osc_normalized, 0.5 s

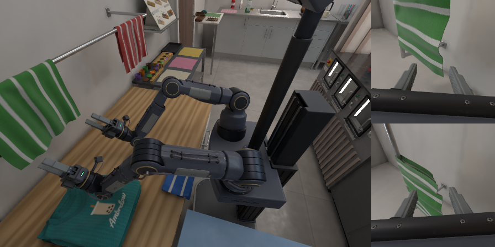R 699 53 1157, 68 20 70, 73 -13 -67, 59. L 740 281 1157, 68 6 73, 73 -13 -67, 60. Base. Camera 240 543 1650, 8 -72 -69, -99 -11 0

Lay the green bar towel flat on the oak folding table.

[0.172, 0.101, 0.133, 0.000, 0.000, 0.000, -0.08, 0.188, 0.061, 0.081, 0.000, 0.000, 0.000, -0.09, 0.000, 0.000, 0.000]
